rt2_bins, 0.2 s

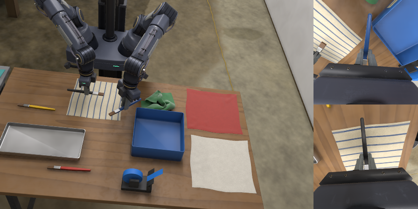R 478 -53 69, 0 0 -100, -100 4 0, 13. L 594 140 117, 10 -11 -99, 76 65 1, 13. Base. Camera 1630 169 1248, -68 8 -73, -2 99 12

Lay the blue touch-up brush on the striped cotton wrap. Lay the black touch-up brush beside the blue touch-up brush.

0 137 144 124 129 128 131 235 114 137 128 127 129 106 235 128 128 128
